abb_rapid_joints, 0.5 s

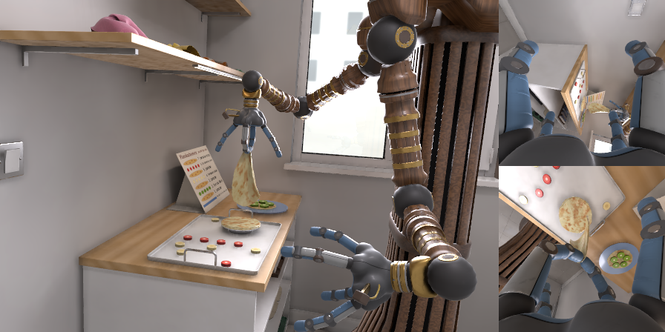R joints 52 64 -89 125 69 -104 163, 543 -162 313, 1 2 -100, -5 -100 -2, 0, tips 0 -10 165, 126 0 171, 0 9 166, -126 0 172. L joints 25 -14 64 96 88 -107 131, 239 561 143, 92 -31 -25, 39 62 68, 195, tips 0 110 179, 110 0 179, 0 -110 179, -110 0 179. Torso joints 518. Base. Camera 213 1417 512, 20 -97 -16, -98 -21 5
T_ROB_R: MoveAbsJ [51.7,63.9,-88.6,124.6,68.6,-104.4,162.8], vmax, fine, tool0;
T_ROB_R: g_MoveTo 0.0;
T_ROB_R: Set_thumb [0.0,-10.0,165.2];
T_ROB_R: Set_index [126.1,0.1,171.5];
T_ROB_R: Set_middle [0.0,9.3,166.0];
T_ROB_R: Set_ring [-126.4,0.0,172.0];
T_ROB_L: MoveAbsJ [25.4,-14.4,64.1,95.9,87.7,-106.6,130.8], vmax, fine, tool0;
T_ROB_L: g_MoveTo 195.4;
T_ROB_L: Set_thumb [0.0,109.7,178.9];
T_ROB_L: Set_index [109.7,0.0,178.9];
T_ROB_L: Set_middle [-0.4,-110.0,178.8];
T_ROB_L: Set_ring [-109.8,0.0,178.8];
Set_torso [518.2];
Set_base [0.0,0.0,0.0];

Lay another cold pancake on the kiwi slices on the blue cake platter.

T_ROB_R: MoveAbsJ [65.7,69.6,-91.4,127.1,73.7,-99.4,153.2], vmax, fine, tool0;
T_ROB_R: g_MoveTo 0.5;
T_ROB_R: Set_thumb [0.0,-5.0,161.2];
T_ROB_R: Set_index [127.0,0.0,171.3];
T_ROB_R: Set_middle [0.0,0.4,159.7];
T_ROB_R: Set_ring [-126.7,0.0,171.5];
T_ROB_L: MoveAbsJ [25.4,-14.4,64.0,95.9,87.6,-106.6,130.7], vmax, fine, tool0;
T_ROB_L: Set_middle [0.0,-109.8,178.8];
Set_base [0.1,0.0,0.0];
